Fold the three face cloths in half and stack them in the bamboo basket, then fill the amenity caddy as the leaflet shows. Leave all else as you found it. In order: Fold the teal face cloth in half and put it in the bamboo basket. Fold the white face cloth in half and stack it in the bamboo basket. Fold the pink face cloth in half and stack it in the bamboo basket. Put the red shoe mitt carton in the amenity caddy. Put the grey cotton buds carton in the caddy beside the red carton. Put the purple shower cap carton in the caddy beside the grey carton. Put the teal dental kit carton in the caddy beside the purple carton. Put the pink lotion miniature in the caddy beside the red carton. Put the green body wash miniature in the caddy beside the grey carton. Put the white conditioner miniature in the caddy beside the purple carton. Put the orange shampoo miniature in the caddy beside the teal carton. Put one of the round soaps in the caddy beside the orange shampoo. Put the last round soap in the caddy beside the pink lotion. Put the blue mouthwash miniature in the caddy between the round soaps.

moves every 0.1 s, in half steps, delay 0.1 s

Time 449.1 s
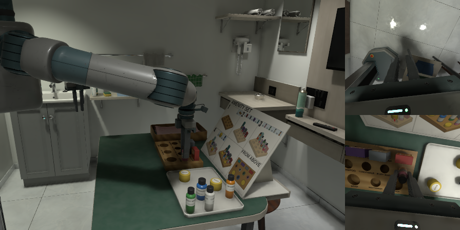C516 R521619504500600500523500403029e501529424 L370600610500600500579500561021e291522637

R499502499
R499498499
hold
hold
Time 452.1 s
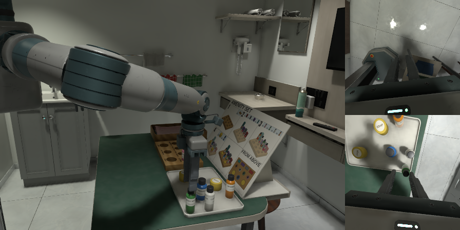C516 R520610424499600501523501403044e470514361 L371600609500600500579500561021e291522637

R500562494
R497548500
R497526500
hold
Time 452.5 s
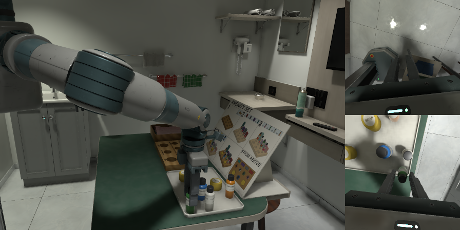C516 R521619423499600500523500403044e472517363 L371600609500600500579500561021e291522637

hold
R497500500
hold
R497498500500500500496
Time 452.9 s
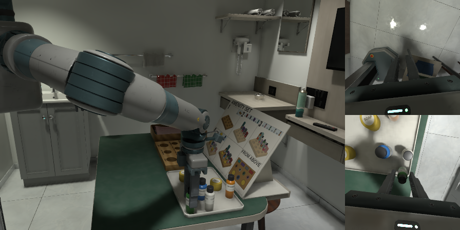C516 R521620423500600500523500403044e472517363 L371600609500600500579500561021e291522637

hold
R499498499500500500496
R499498499
R499498499500500500496
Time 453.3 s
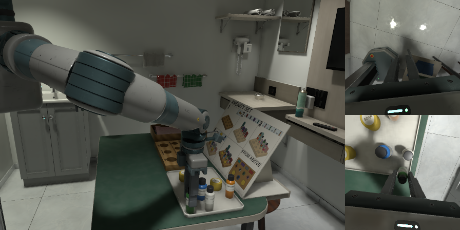C516 R521620423500600500523500403036e472517363 L371600609500600500579500561021e291522637

hold
R497498500499500499496
hold
R497498500500500500496
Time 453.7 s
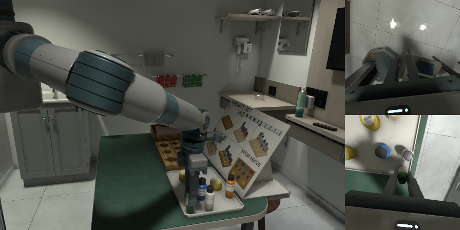C516 R521619423500600500523500403029e472517363 L371600609500600500579500561021e291522637

hold
hold
hold
R499486499
R499474499
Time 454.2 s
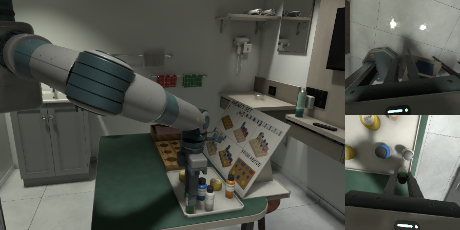C516 R520619423499600500523500403029e472517363 L371600609500600500579500561021e291522637

R497456506
R495448514
R488450536
R482462557e523494519
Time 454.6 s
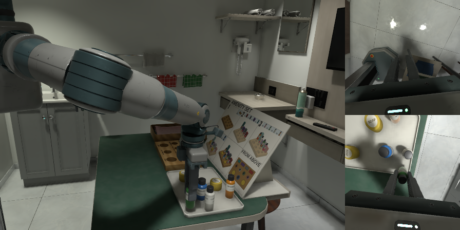C516 R520613425500600500523500403029e471515362 L371600609500600500579500561021e291522637

R478476576e534500534
R480486583
R478492584
R478496584
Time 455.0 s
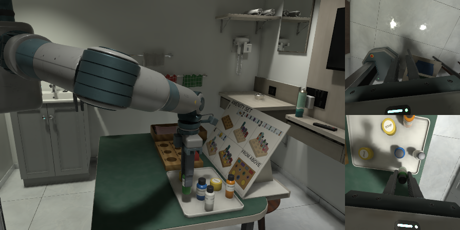C516 R517609437500600500523500403029e477516368 L371600610500600500579500561021e291522637

R481496584
R481496584
R481496584
R481498584
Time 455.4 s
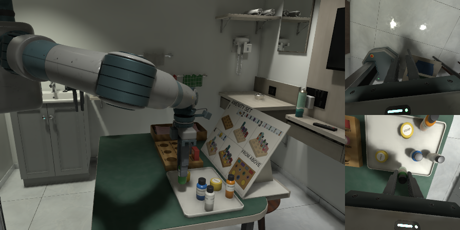C516 R514608452500600500523500403029e484518377 L371600609500600500579500561021e291522637

R484498584
R484498584
R484498584
R484498584
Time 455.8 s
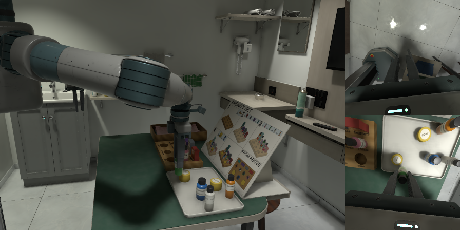C516 R512608466499600500523500403029e490521388 L371600610500600500579500561021e291522637

R484498587e536506578
R485498585
R485498585501500499500
R487498584
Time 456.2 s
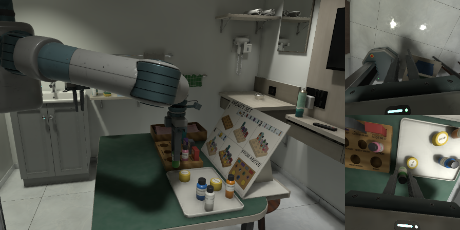C516 R509609481499600500523500403029e496522401 L371600610500600500579500561021e291522637

R487498584
R490498584
R491498585
R494500585
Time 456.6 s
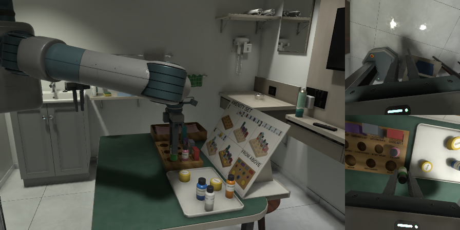C516 R508609496500600500523500403029e500524415 L371600610500600500579500561021e291522637

R504500583
R516502579
R533502570e509500578
R544504561
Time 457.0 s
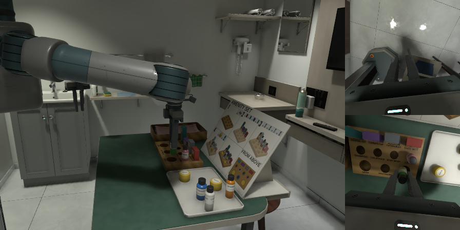C516 R509609511499600500523500403029e502526429 L370600610500600500579500561021e291522637

R545506545
R538512533
R525518518
R510522507
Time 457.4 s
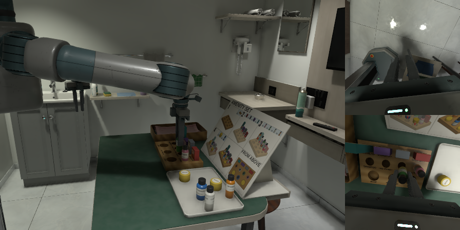C516 R516611519499600500523500403029e503527437 L370600610500600500579500561021e291522637

R503516500
hold
hold
hold
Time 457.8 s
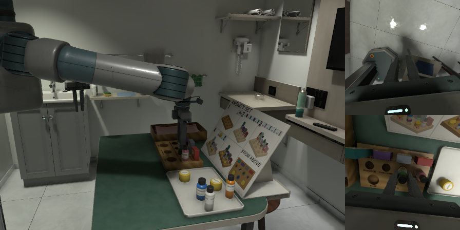C516 R517614520500600500523500403029e502528437 L370600610500600500579500561021e291522637

R500502497
R500504497
R500508497
R499510499
hold
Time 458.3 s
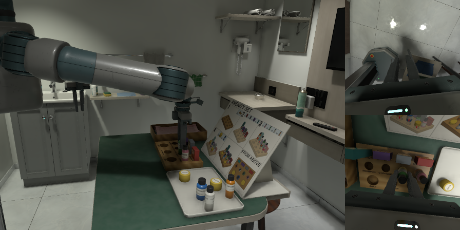C516 R517615519500600500523500403029e502529437 L370600610500600500579500561021e291522637

hold
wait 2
R498504496
R498510496
R500514497
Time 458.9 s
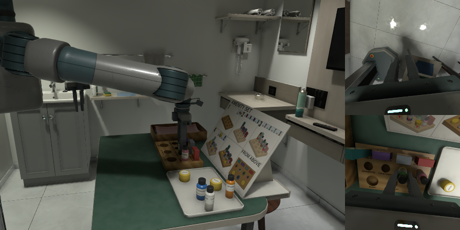C516 R517616519500600500523500403029e502529437 L370600610500600500579500561021e291522637

R499514499
R499512499
R499508499
hold
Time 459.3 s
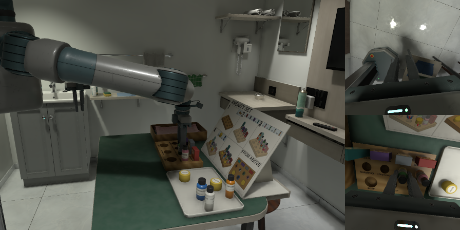C516 R517619519500600500523500403029e502531438 L371600610500600500579500561021e291522637

R499502499
hold
hold
R499500499500500500515
hold
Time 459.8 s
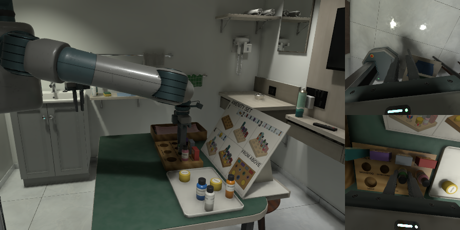C516 R517619519500600500523500403041e502531438 L370600610500600500579500561021e291522637

R500498497
R500496497
hold
hold
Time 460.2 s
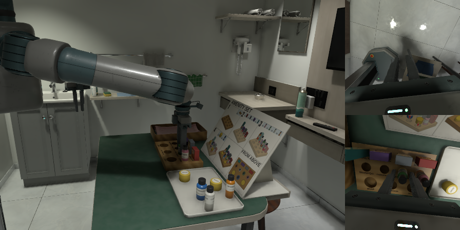C516 R517619519500600500523500403044e502531438 L370600610500600500579500561021e291522637

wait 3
R499482499
R499464499
R499436499
R498422490
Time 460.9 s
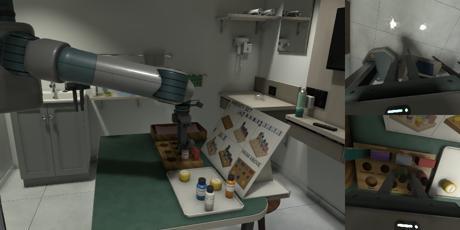C516 R517615520500600500523500403044e502528437 L371600610500600500579500561021e291522637

R499424460e505458463
R499438428e501460432
R506464398
R514482386
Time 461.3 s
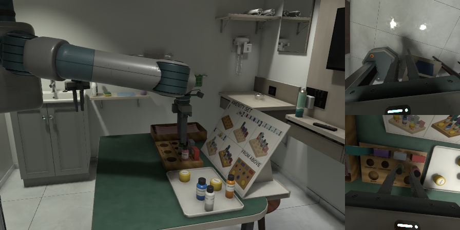C516 R517603512501600500523500403044e502522426 L370600610500600499579500561021e291522637

R519494381
R523498382
R523500382
R523500382
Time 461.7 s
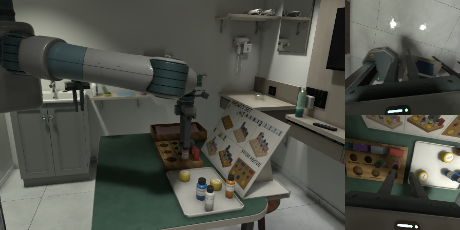C516 R521602492500600501523500403044e499521408 L371600610500600500579500561021e291522637

R523498382e469486410
R525498383e468486417
R525498383e465486420
R525500383e462490423
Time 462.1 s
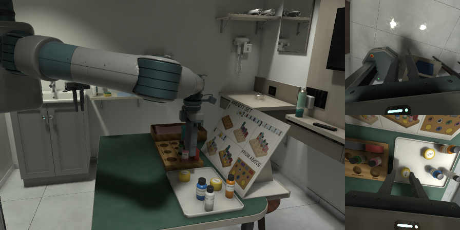C516 R525602472500600500523500403044e493518392 L371600609500600500579500561021e291522637

R525500383
R525500383
R525500383
R525500383
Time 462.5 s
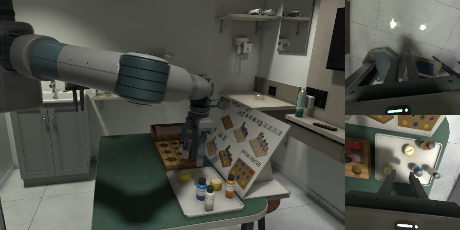C516 R530603452500600500523500403044e485517379 L371600609500600500579500561021e291522637

R525502383
R526508387
R521528407
R515548432
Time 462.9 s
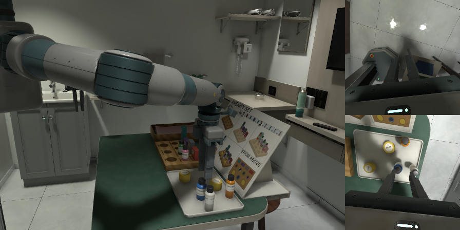C516 R534604432500600501523501403044e478516370 L371600609500600500579500561021e291522637

R507564463
R502568483
R498560496
R499546499
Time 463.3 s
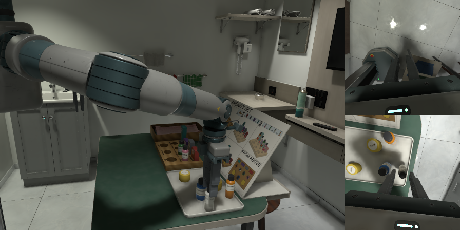C516 R536615426499600500523500403044e478518370 L371600609500600500579500561021e291522637

R497526500
hold
hold
hold
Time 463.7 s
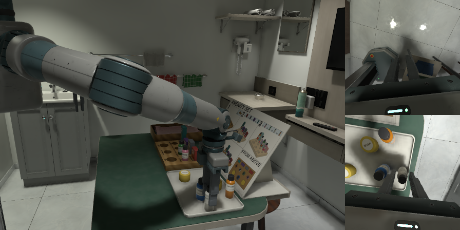C516 R536620426500600500523500403044e479520371 L371600609500600500579500561021e291522637

hold
hold
hold
R499496501
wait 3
R497498500500500500496
hold
hold
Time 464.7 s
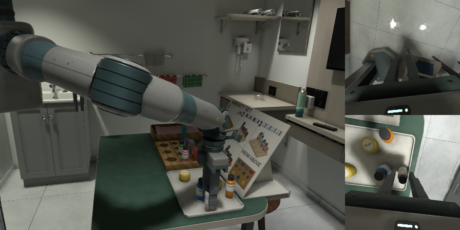C516 R536619426500600500523500403040e479520371 L371600609500600500579500561021e291522637

R499498499500500500496
hold
R499498499500500500496
hold
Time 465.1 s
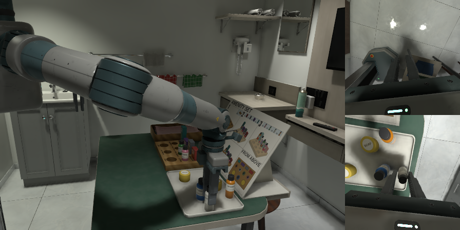C516 R536619426500600500523500403032e479520371 L371600609500600500579500561021e291522637

R497498500500500500496
hold
R497498500500500500496
hold
hold
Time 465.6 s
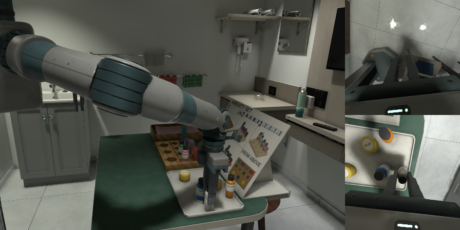C516 R536619426500600500523500403029e479520371 L371600609500600500579500561021e291522637

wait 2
R496484499
R490470499
R476454499
R458448501
R435454510
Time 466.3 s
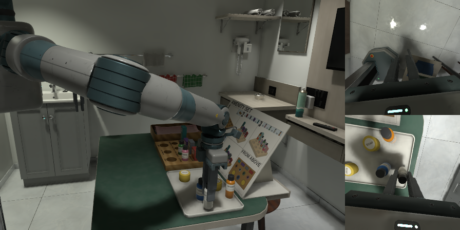C516 R534615426500600500523500403029e476517368 L371600609500600500579500561021e291522637

R420464526
R424478552
R438486574e520500522
R453492590e535504539
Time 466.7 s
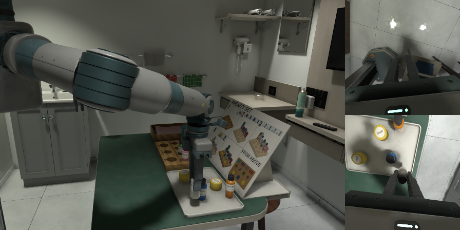C516 R522609431500600500523500403029e475516366 L370600609500600500579500561021e291522637

R465494599
R472496600
R475496600
R477496600
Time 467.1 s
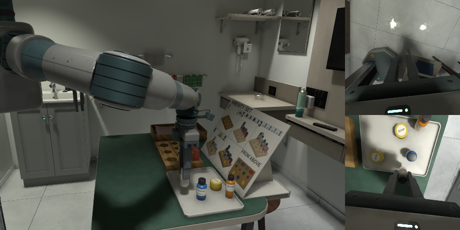C516 R516608448500600500523500403029e482518375 L371600610500600500579500561021e291522637

R476498601
R477498603
R479498601e546510585
R479498601
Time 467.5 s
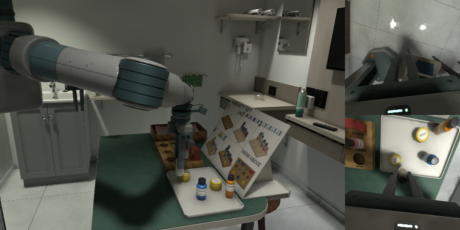C516 R512608466500600500523500403029e490521388 L371600610500600500579500561021e291522637

R480498602
R479498601
R482496601
R480498600
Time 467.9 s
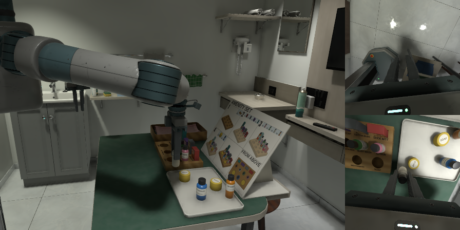C516 R509608484499600500523500403029e497523403 L371600610500600500579500561021e291522637

R480498600
R482498601501500499500
R482498601e518510600
R482498601e516506603
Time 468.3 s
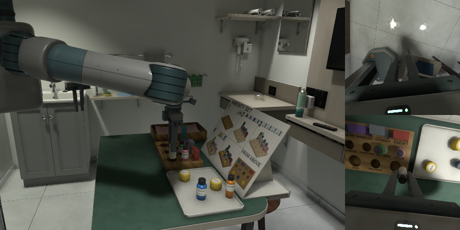C516 R506608501500600500523500403029e501525420 L371600610500600500579500561021e291522637

R483500602e511506604
R487500601e507506603
R496502598
R518502589
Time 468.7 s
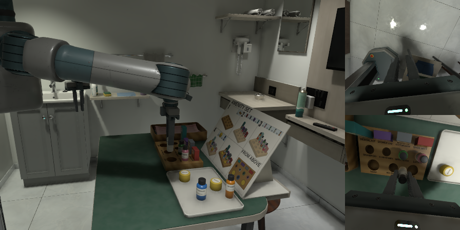C516 R504609519500600500523500403029e503526437 L370600610500600500579500561021e291522637

R540504577
R551506559
R549510544
R533518523
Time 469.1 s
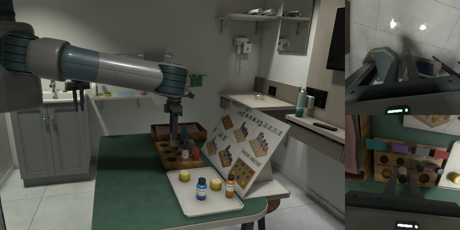C516 R510610532499600500523500403029e502528450 L370600610500600500579500561021e291522637

R517522508
R504518498
hold
hold
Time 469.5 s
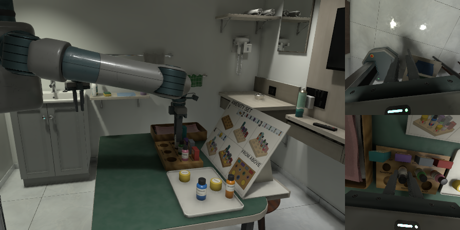C516 R513613535500600500523500403029e501530451 L370600610500600500579500561021e291522637

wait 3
R500498497
R501498496
hold
hold
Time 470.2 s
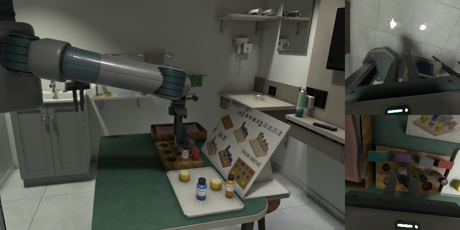C516 R513614534500600500523500403029e501530451 L370600610500600500579500561021e291522637

hold
R500502497
R499506499
R499508499
R499510499
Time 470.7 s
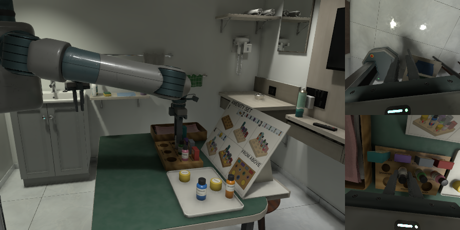C516 R514615535500600500523500403029e501530451 L370600610500600500579500561021e291522637

hold
hold
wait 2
R500504497
R500510497
